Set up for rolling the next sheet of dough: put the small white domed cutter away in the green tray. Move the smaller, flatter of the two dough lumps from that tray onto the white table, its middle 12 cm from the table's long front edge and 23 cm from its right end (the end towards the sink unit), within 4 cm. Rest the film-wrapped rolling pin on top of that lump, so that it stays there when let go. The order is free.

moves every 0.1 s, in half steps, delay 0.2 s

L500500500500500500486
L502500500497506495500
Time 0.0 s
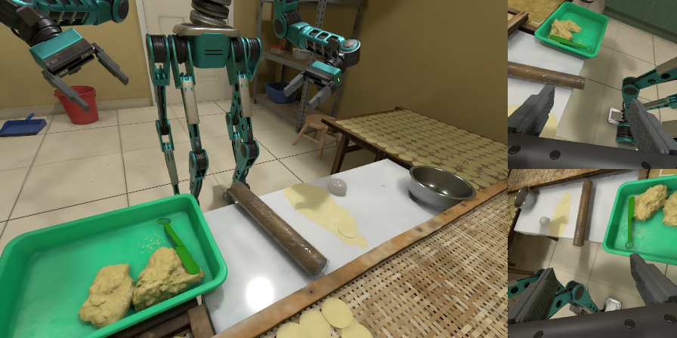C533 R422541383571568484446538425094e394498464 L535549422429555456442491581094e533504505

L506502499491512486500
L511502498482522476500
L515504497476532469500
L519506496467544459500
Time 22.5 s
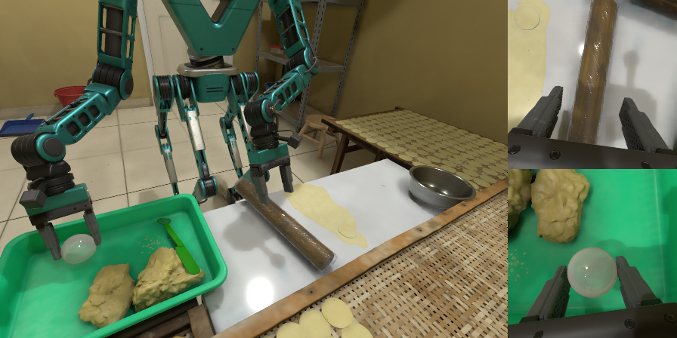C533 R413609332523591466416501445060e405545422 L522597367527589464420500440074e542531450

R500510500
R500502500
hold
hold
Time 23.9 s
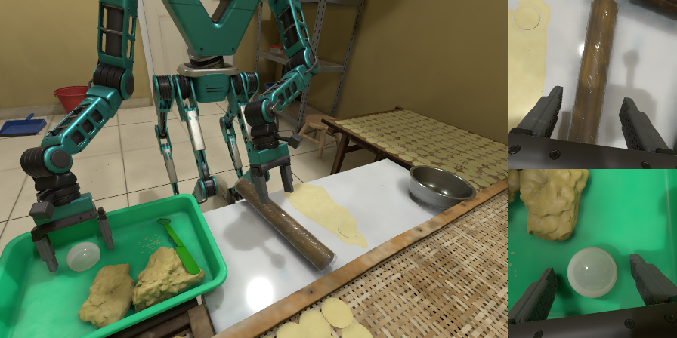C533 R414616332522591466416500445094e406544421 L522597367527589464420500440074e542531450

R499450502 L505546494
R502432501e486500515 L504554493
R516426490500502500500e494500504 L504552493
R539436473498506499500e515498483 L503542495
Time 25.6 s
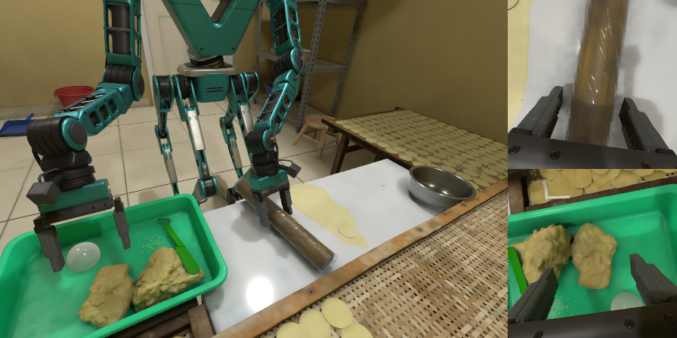C533 R433595318520590461412500453094e417543413 L524615365527589464419500441074e531531446

L500500500500500500460
L500500500500500500490
L500500500500500500490
R500504500500498500500 L500496500500500500490
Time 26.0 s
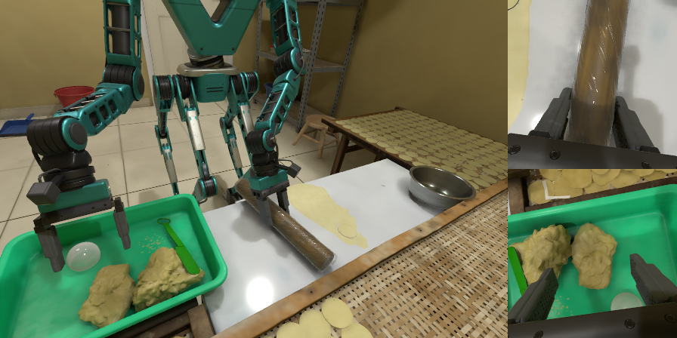C533 R434595318521590461412500453094e417543413 L524615365527589464420500441052e531531446

R499518497500494500500 L500476500
R499532497500488500500 L501452498
R500542496500488500500 L510434503
R500548496500490500500 L523426512
R503548495500492500500 L544444525
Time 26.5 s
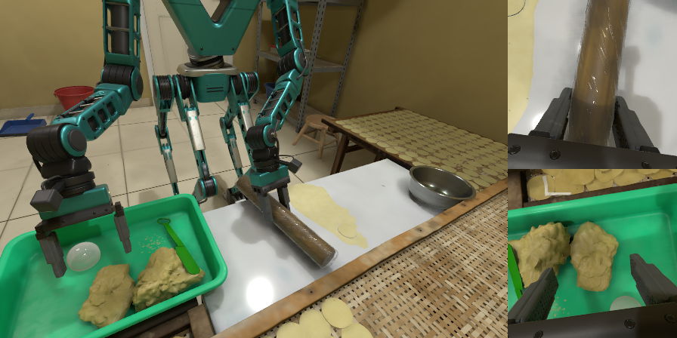C533 R434599317522590462414500449094e416542411 L524610365527589464420500441052e535531447

R503548495 L561468534
R503542495 L573488542
R503534495 L573494542
R503528495 L571498541
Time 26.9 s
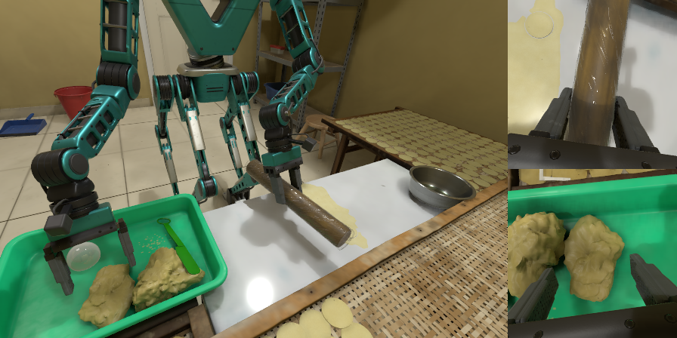C533 R434610316525590464417500444094e417540407 L533599370526589464420500441052e549531454

R503522499 L569498537
R501512498 L558498532
R500504500 L543498526498498499500
L522498514
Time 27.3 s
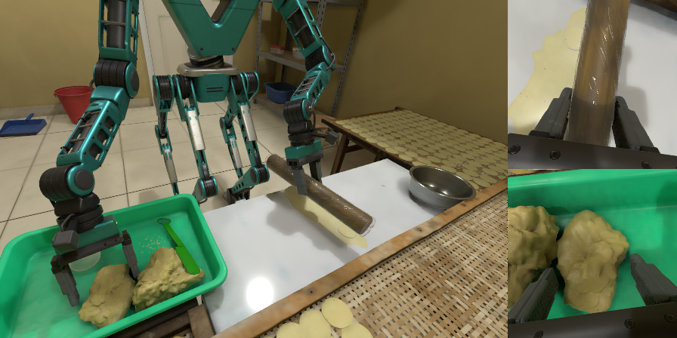C533 R435616315524590464417500444094e418538403 L548599379526589464419500441052e561529465

hold
hold
R500500500500500500460
R500500500500500500460
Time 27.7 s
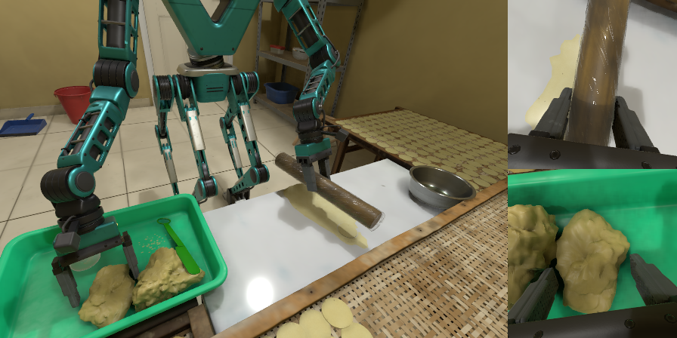C533 R435617315524590464417500444094e418538403 L554599383527589463420499440052e564528469

R500500500500500500460
R500500500500500500460
R500500500500500500490
R500500500500500500490
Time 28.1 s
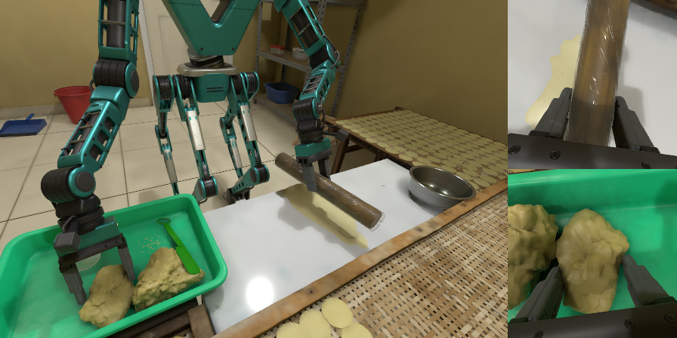C533 R435617315524590464417500444071e418538403 L554599383527589464420500440052e564528469

R500500500500500500490
R500500500500500500490
R500500500500500500490
R500500500500500500490
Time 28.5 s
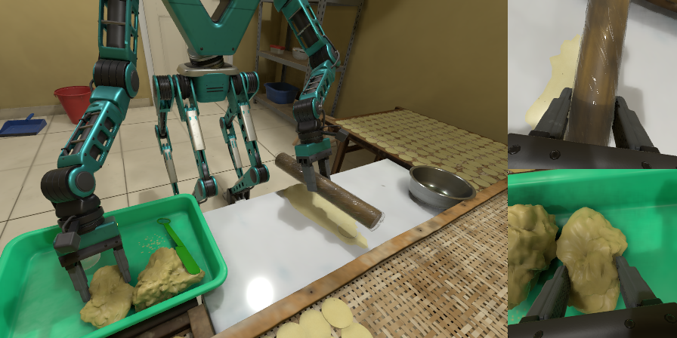C533 R435617315524590464417500444056e418538403 L554599383527589464420500440052e564528469

R500500500500500500490
R500500500500500500490
R500500500500500500490
R500502500500500500490
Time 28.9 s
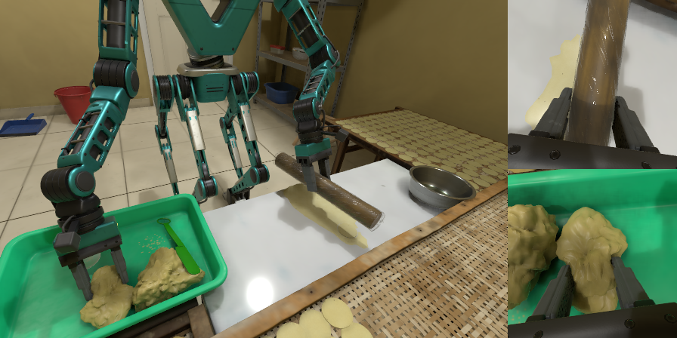C533 R435617315524590464417500444051e418538403 L554599383527589463420500440052e564528469

R500502500500500500490
R500500500500500500490
R500500500500500500490
hold
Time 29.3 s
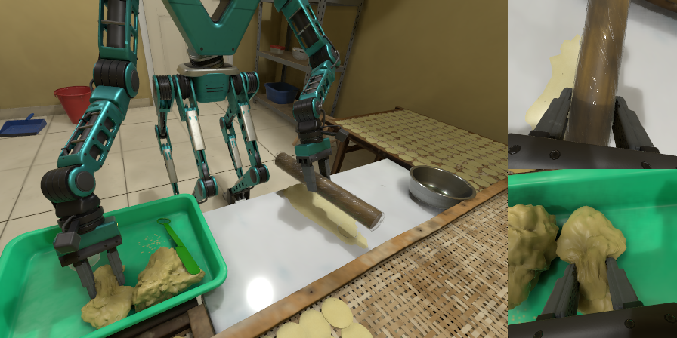C533 R435617315524590464417500444036e418538403 L554599383527589463420500440052e564528469

R500498500
R498480504
R494456508500500500494e484518532
R489428512e477522540
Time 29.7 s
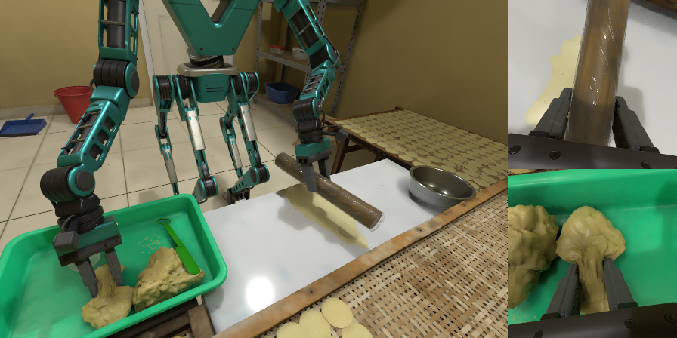C533 R435616316524590464417500444031e418538403 L554599383527589464420500440052e564528469

R489410517e479518541
R495400522498498499500e484514537
R508402529500494500500e489510530
R536422539500486500500e500510527
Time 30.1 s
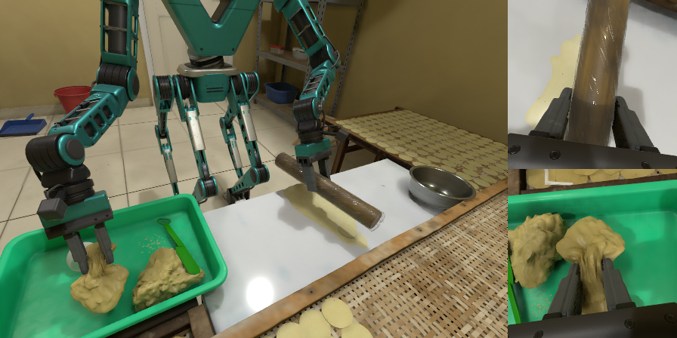C533 R433600319524590464417500444028e414542411 L554599383527589464420500440052e564528469

R568446548500480500500e511510526
R588474552500476500500e521510524
R597492552501474498500e527508523
R600500551501472498500e528506519
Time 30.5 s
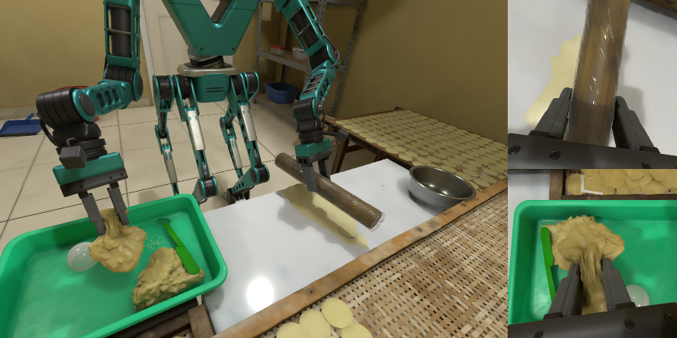C533 R443585328528590466424499435028e414544418 L554599383527589464420500440052e564528469

R598500550500472500500e529504517
R598500550500474500500e530504515
R597500552501474498500
R597500552501474498500
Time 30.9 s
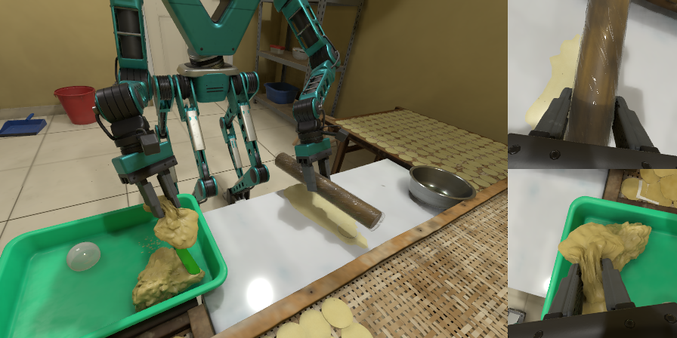C533 R464585339534590473438500421027e420546422 L554599383527589464420500440052e564528469

R597500552500474500500
R597500552498474499500
R597500552499474497500e535494502
R597502552501474498500e527492491
